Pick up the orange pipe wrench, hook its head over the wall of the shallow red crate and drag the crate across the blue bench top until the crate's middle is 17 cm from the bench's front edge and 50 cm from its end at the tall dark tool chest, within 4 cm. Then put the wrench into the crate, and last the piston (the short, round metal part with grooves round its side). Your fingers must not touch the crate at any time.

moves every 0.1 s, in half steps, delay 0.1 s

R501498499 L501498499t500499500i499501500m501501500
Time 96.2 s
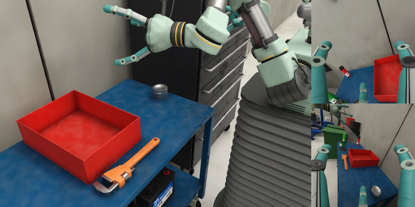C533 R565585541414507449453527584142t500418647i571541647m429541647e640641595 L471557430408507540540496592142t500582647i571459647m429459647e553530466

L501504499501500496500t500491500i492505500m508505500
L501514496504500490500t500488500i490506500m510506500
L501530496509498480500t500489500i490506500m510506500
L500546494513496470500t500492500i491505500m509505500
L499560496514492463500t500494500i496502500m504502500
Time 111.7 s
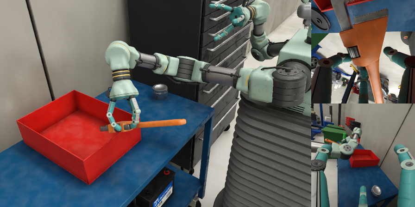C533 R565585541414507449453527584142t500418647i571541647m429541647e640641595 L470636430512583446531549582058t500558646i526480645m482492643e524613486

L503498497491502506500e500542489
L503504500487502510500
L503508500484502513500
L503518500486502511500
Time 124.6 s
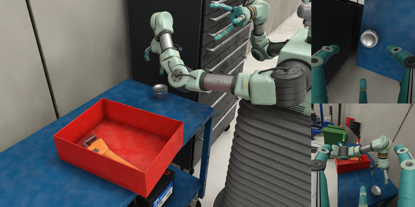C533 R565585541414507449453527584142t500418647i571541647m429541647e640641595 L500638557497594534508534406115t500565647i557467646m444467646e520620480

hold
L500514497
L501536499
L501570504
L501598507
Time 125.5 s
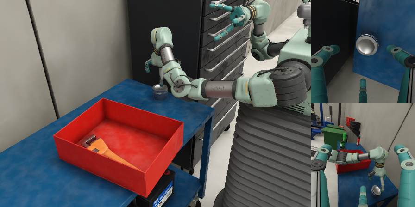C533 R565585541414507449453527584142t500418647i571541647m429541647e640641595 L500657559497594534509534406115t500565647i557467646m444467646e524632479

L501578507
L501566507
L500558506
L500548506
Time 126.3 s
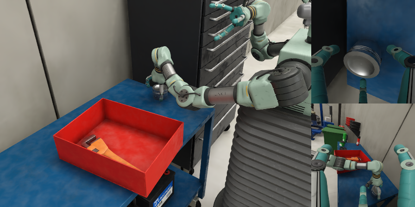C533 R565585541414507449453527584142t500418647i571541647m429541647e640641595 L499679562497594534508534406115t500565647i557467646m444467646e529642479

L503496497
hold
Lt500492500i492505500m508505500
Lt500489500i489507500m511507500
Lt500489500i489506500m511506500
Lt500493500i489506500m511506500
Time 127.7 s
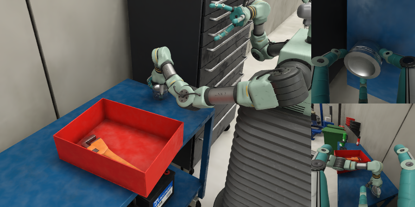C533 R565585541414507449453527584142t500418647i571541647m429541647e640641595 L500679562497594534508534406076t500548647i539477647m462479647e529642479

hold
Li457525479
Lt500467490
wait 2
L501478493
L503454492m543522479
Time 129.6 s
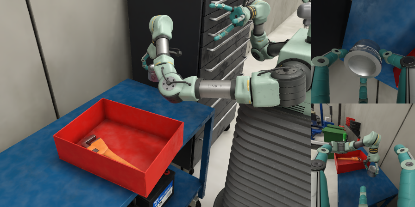C533 R565585541414507449453527584142t500418647i571541647m429541647e640641595 L494638535490595529533531411073t500547646i539478646m463479646e510620462

L466500351494448497500t500468491i457523480e467482367
L466500351496448499500
L466498354496448499500
L466498354497450500500
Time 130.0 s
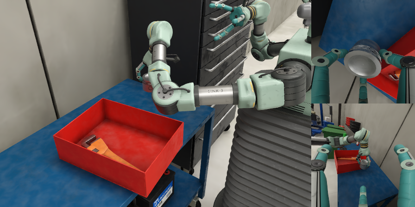C533 R565585541414507449453527584142t500418647i571541647m429541647e640641595 L488638511483596523557529423073t500547646i539478646m463479646e504616439

L467498356499450501500e501484373
L467498356499450501500e508488377
L467498356500450503500i456523479m543518479
L467496356500450503500
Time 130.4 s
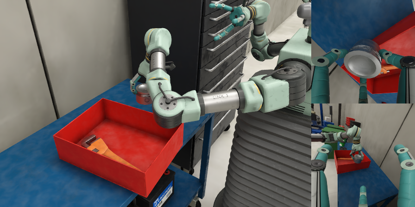C533 R565585541414507449453527584142t500418647i571541647m429541647e640641595 L482638488477596517576529442073t500547646i539478646m463479646e504613418

L467496356501450504500
L467500358503450506500
L468514363503452506500e540504393
L471536374503454506500
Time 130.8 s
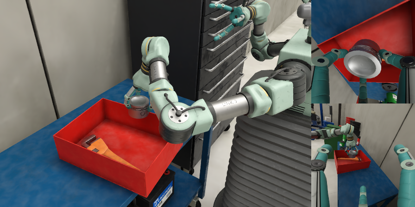C533 R565585541414507449453527584142t500418647i571541647m429541647e640641595 L476639465471595511588531465073t500546646i539477646m464479646e508610398

L479570402501466504500
L488602436501478504500
L495626469
L500634489
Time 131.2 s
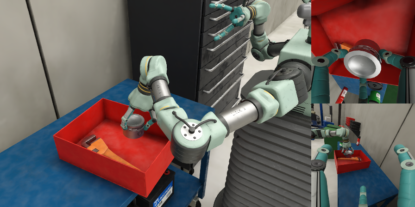C533 R565585540414507449453527584142t500418647i571541647m429541647e640641595 L473651449467594506593534483073t500546646i539477646m464479646e515614383

L503622497
L504604499
L504578499
L504554499
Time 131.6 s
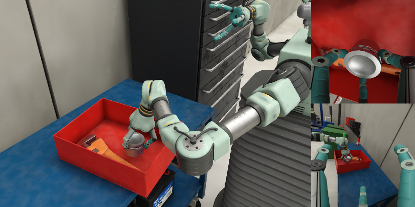C533 R565585541414507449453527584142t500418647i571541647m429541647e640641595 L472671448466594506593534484073t500546646i539477646m464479646e518622380

L504530501
Lt500469491i456522479m543518479
hold
L503498500
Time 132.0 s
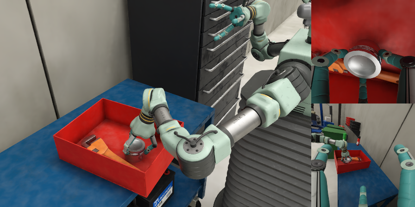C533 R565585540414507449453527584142t500418647i571541647m429541647e640641595 L472677448466594506593534484073t500546646i540477646m464478646e519624380

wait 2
Lt500485497i475512494m524510493
L503496500t500501500i499500500m500500501
Lt500502500i501499500m499499500
L503494500t500503500i502499500m498499500
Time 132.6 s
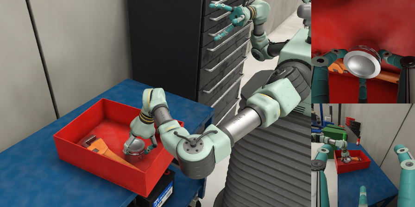C533 R565585540414507449453527584142t500418647i571541647m429541647e640641595 L472677448467594506593534483075t500546646i541476647m463477646e519625380

L503492500t500503500i502499500m498499499
L503488500t500507500i505497500m492496500
L503476500t500514501i513493500m483491500
L504458499t500511501i511494500m486493500
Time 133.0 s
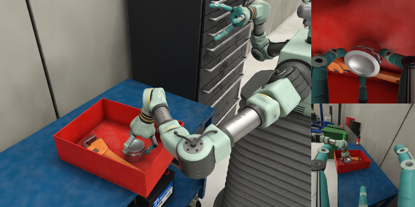C533 R565585541414507449453527584142t500418647i571541647m429541647e640641595 L472677448466594506593534484083t500551646i544474647m459475646e519624380

L507430499i507496500m492496500
L507402499
L510380499
L511366500
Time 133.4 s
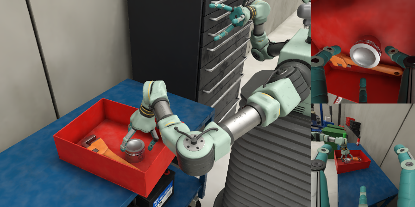C533 R565585540414507449453527584142t500418647i571541647m429541647e640641595 L473668448466594506593534484108t500561647i554469647m446469647e518621380

L516362499
L521360496
L538366493
L557376489
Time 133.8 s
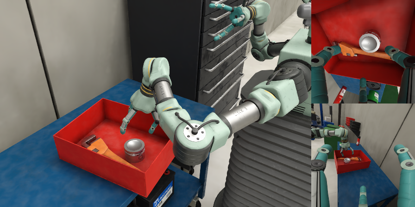C533 R565585541414507449453527584142t500418647i571541647m429541647e640641595 L475646448466594506592534484108t500562647i554469647m446469647e516612381

L574392486
L584410485
L575434488
L558454490
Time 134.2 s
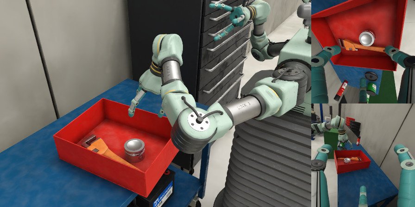C533 R565585540414507449453527584142t500418647i571541647m429541647e640641595 L485628446466594506592535484108t500562647i554469647m446469647e516602380

L535474493
hold
hold
hold
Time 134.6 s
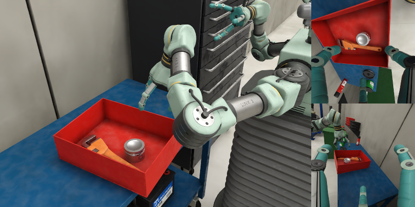C533 R565585541414507449453527584142t500418647i571541647m429541647e640641595 L492623445466594506592534484108t500562647i554469647m446469647e517597378

L503496500
hold
hold
hold
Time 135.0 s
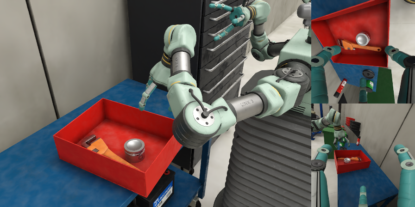C533 R565585541414507449453527584142t500418647i571541647m429541647e640641595 L492623445466594506593534484108t500562647i554469647m446469647e517597378

hold
hold
hold
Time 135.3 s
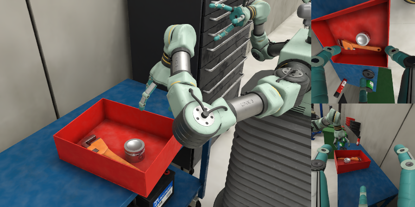C533 R565585541414507449453527584142t500418647i571541647m429541647e640641595 L492623445466594506593534484108t500562647i554469647m446469647e517597379

hold
hold
hold
hold
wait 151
done
